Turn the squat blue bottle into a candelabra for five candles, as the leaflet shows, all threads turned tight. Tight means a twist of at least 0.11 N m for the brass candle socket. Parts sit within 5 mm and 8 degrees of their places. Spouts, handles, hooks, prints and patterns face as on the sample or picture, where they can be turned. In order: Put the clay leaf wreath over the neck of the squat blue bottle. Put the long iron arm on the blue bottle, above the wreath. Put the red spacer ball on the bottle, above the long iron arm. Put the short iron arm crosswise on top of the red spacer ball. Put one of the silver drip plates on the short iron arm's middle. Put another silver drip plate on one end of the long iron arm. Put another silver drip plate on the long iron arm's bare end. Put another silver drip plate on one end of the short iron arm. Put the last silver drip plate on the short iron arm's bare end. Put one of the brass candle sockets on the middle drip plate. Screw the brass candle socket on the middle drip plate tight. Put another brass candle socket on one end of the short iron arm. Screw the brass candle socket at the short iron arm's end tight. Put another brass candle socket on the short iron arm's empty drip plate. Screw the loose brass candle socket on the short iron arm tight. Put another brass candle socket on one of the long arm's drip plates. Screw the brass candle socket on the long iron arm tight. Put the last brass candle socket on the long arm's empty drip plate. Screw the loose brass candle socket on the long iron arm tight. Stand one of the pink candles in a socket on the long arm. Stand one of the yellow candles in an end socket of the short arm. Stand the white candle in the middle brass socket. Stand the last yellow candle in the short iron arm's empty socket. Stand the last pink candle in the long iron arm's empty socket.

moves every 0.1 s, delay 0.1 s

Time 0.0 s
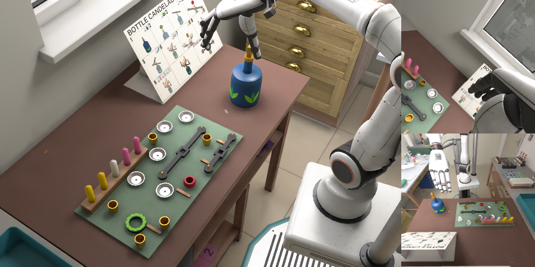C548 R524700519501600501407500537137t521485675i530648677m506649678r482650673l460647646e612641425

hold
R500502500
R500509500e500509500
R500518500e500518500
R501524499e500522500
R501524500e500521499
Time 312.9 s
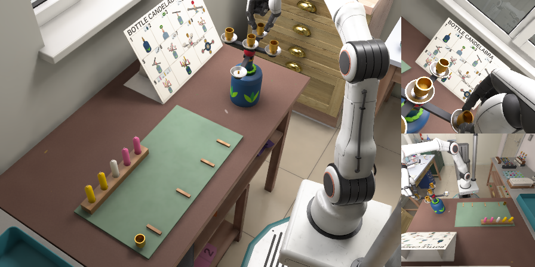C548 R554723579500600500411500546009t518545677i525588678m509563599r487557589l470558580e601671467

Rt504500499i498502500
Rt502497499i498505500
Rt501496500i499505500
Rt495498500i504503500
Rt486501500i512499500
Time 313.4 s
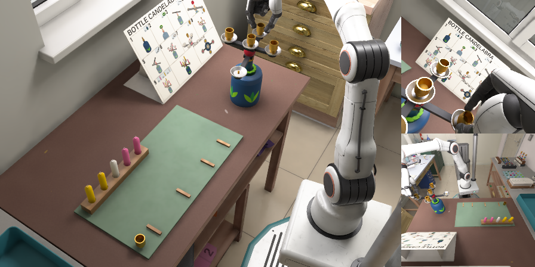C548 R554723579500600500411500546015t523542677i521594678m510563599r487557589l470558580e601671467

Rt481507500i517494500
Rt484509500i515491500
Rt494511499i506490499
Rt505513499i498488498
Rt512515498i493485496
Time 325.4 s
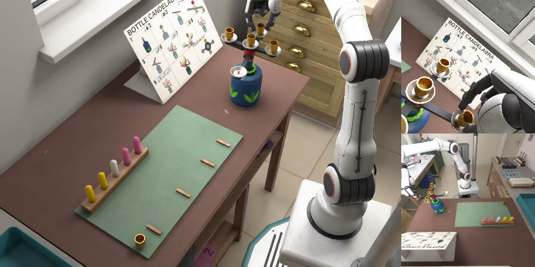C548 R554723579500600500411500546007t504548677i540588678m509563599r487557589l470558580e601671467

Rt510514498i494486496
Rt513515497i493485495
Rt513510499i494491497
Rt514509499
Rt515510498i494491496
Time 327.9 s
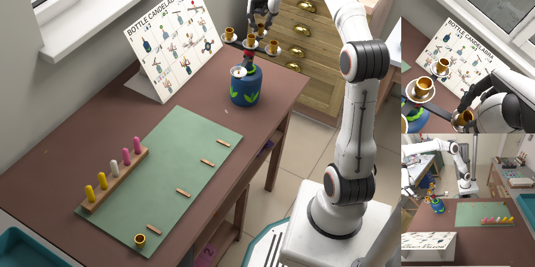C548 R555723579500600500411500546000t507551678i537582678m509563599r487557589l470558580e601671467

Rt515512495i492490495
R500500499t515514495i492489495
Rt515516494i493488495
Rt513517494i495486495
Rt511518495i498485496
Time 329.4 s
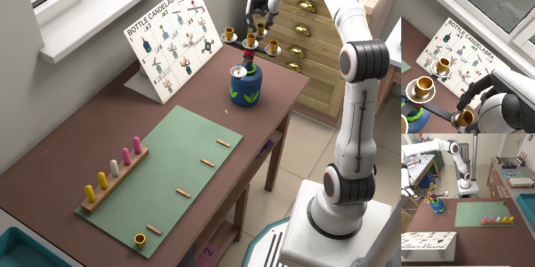C548 R555723579500600500411500546002t502551677i541584678m509563599r487557589l470558580e601671467

Rt513515498i493486496
Rt514509499i495491497
Rt515509498i495491496
Rt515510497i494491495
Rt515512496i493490495
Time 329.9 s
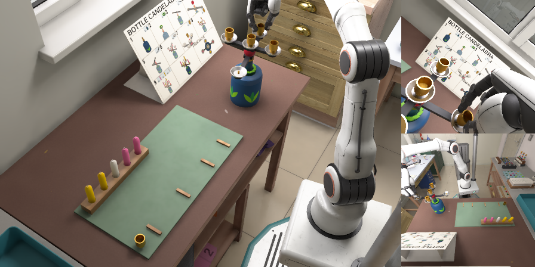C548 R555723579500600500411500546002t507550677i536583678m509563599r487557589l470558580e601671467

Rt515513496i492489495
Rt515514495i492488495
Rt514516495i493486495
Rt512517494
Ri500484496
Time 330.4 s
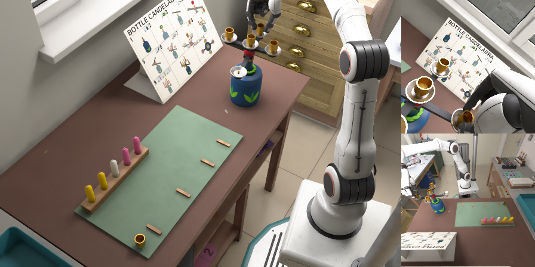C548 R554723579500600500411500546010t520546677i523589678m509563599r487557589l470558580e601671467

Rt502499499i499502500
Rt500496500i499505500
Rt498496500i501504500
Rt491498500i508502500
Rt484503500i515497500
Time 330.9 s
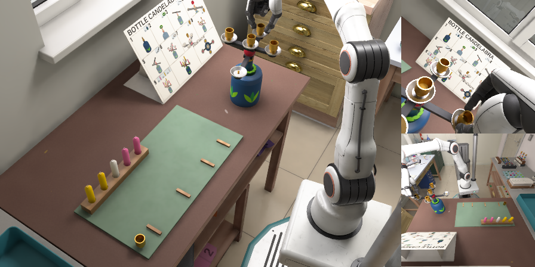C548 R554723579500600500411500546015t522542677i522594678m510563599r487557589l470558580e601671467

Rt481508500i517492500
Rt487510500i511491500
Rt498511499i502490498
Rt508514499i495487497
Rt513515498i493485496
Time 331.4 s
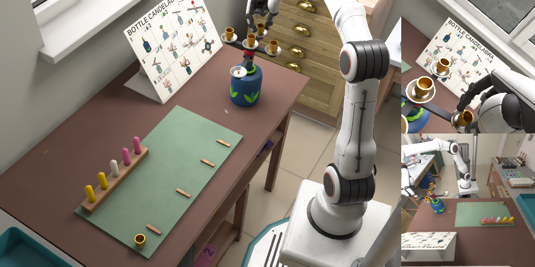C548 R555723579500600500411500546000t503552677i540582677m509563599r487557589l470558580e601671467

Rt514510499i495490497
Ri495491496
Rt514510498i493491496
Rt515511497i493491496
Rt515512495i492490495
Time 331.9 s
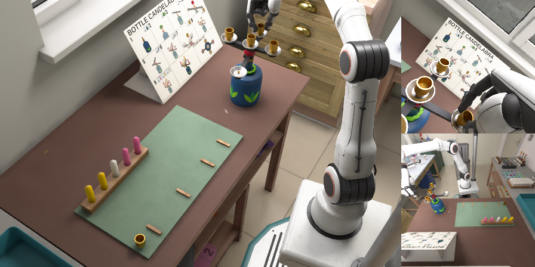C548 R555723579500600500411500546003t508550678i535584678m509563599r487557589l470558580e601671467

Rt515514495i493489495
Rt514516494i493487495
Rt513517495i495486496
Rt512518495
Rt506500499i497502500
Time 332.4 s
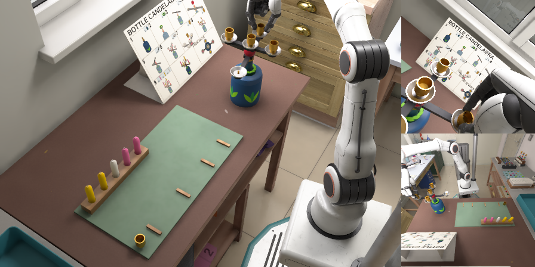C548 R554723579499600500411500545010t518545677i523589678m509563599r487557589l470558580e601671467

Rt505497499i498505500
Rt503497500i499505500
Rt495498500i504503500
Rt486501500i512499500
Rt481507500i517494500
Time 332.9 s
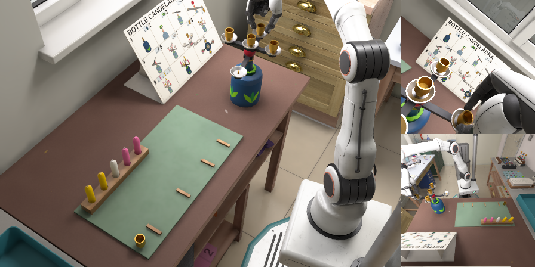C548 R555723579500600500411500546015t520542677i524594678m509563599r487557589l470558580e601671467

Rt484509500i515491500
Rt494510500i507491499
Rt505513499i498488498
Rt512515498i493485496
Rt514510499i493490497
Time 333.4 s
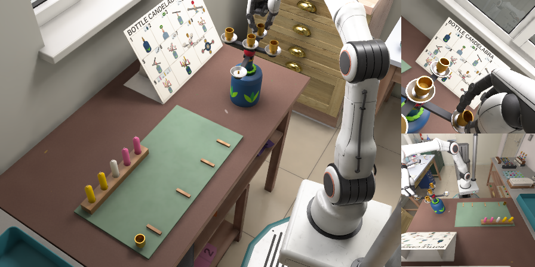C548 R555723579500600500411500546000t504553677i539581677m509563599r487557589l470558580e601671467

hold
Rt514510498i494491496
Rt516510497i494491495
Rt517511496i493491495
Rt518512496i492491495
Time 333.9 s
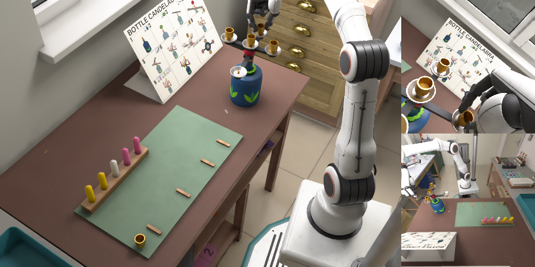C548 R554723579500600499411500545001t505551676i534583677m509563599r487557589l470558580e601671467

Rt519513496i492490496
Rt520514496i494488496
Ri496487496
Rt514516496
Rt512509498i499493498
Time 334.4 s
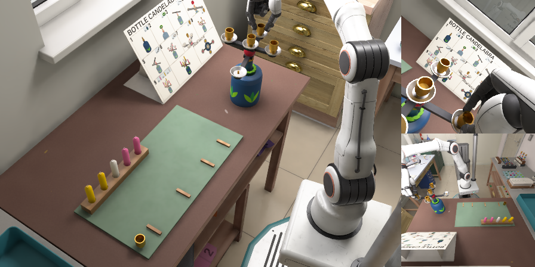C548 R554723579499600499411500545008t512546676i523588678m509563599r487557589l470558580e601671467

Rt512500500i499503500
Rt511496500i498507500
Rt507497500
Rt501497500
Rt499499500i500501500
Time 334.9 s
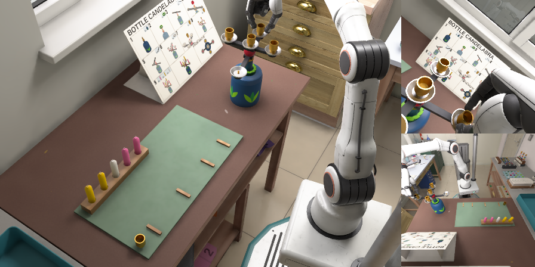C548 R555723579500600500411500545015t523542676i521594678m510563599r487557589l470558580e601671467

Ri501500500
Rt500499500i500499500
Rt499498500m499499504r500500503l500499502
Rm499498506r499500503
Rt499497500i500501500r499500503l500499502
R500495499t500496500i500503500m500500503r499500503l500499502
R500488499m500501501r500500502
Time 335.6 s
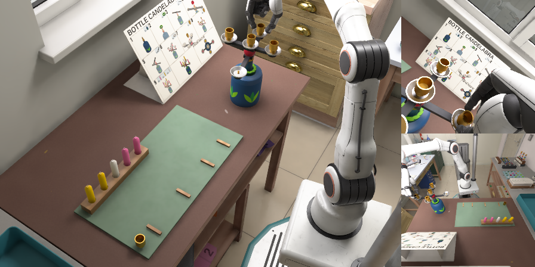C548 R555723579500600500411500546017t522539676i522595678m509561604r486557592l469557582e601671467

R499479497t500498500l501499501
R498471495500499500500l501499501
R493467485500498500500
R486469472500497500500
R480475460500497500500
